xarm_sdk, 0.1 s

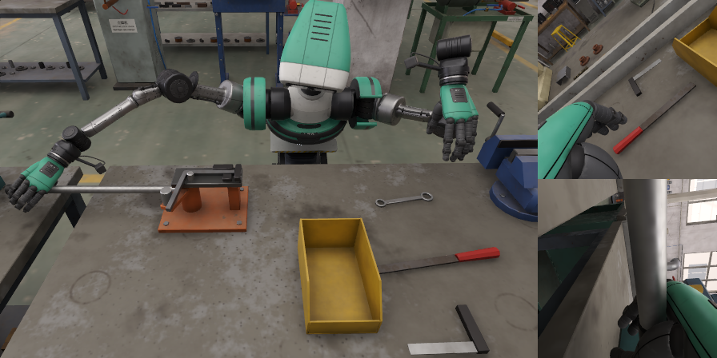R 569 -828 47, 26 -70 -67, 96 12 24, 22, tips 15 28 125, 21 65 125, 4 65 125, -12 66 122, -27 68 109. L 566 264 241, 1 0 -100, -100 0 -1, 96, tips 15 12 123, 21 -106 124, 4 -106 125, -13 -107 122, -28 -104 102. Camera 1270 -166 707, -77 1 -64, 1 100 0
right.set_servo_cartesian([569.1, -828.3, 47.3, 160.0, 44.5, 82.8])
right.set_gripper_position(193)
right.move_thumb(15.2, 28.2, 124.9)
right.move_index(21.4, 65.1, 125.1)
right.move_middle(4.2, 65.0, 125.3)
right.move_ring(-12.5, 65.8, 121.8)
right.move_little(-27.4, 67.7, 109.2)
left.set_servo_cartesian([566.1, 263.8, 241.2, -179.6, -0.1, -89.8])
left.set_gripper_position(850)
left.move_thumb(15.1, 12.0, 123.1)
left.move_index(21.1, -105.7, 124.2)
left.move_middle(4.0, -106.2, 125.3)
left.move_ring(-12.5, -106.9, 121.5)
left.move_little(-28.1, -104.4, 102.2)

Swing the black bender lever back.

right.set_servo_cartesian([581.1, -824.1, 45.5, 163.0, 44.6, 82.0])
right.set_gripper_position(50)
right.move_thumb(16.2, 37.2, 122.9)
right.move_index(21.4, 64.3, 125.1)
right.move_middle(4.2, 65.1, 125.3)
right.move_ring(-12.4, 65.9, 121.7)
right.move_little(-27.0, 67.0, 109.2)
left.set_servo_cartesian([566.2, 263.7, 240.5, -179.8, -0.1, -89.8])
